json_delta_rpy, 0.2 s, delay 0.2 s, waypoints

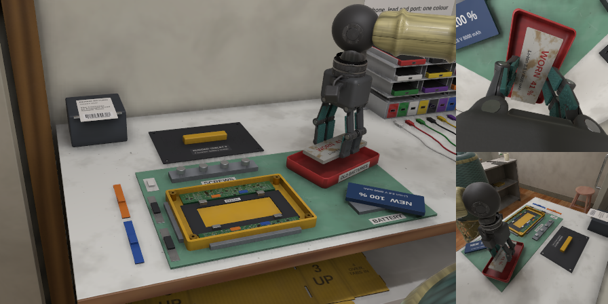R 742 -244 64, 0 0 -100, 94 35 0, 56. Camera -31 285 513, 82 -31 -47, -33 -94 5

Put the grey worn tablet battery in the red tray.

{"arm": {"position": {"x": 0.7, "y": -0.3, "z": -20.4}, "rotation": {"roll": 0.3, "pitch": 0.4, "yaw": -0.8}, "grip": 0.44}}
